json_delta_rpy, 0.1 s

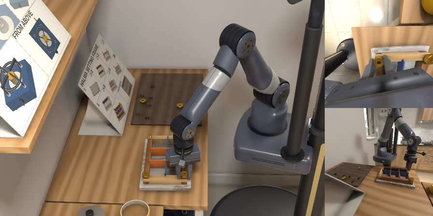R 297 388 914, 0 0 -100, 86 51 0, 27. Base. Camera -83 1519 2138, 29 -74 -61, -94 -34 -4

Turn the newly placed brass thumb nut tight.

{"arm": {"rotation": {"roll": 0.2, "pitch": -0.2, "yaw": -12.9}, "grip": 0.00}}
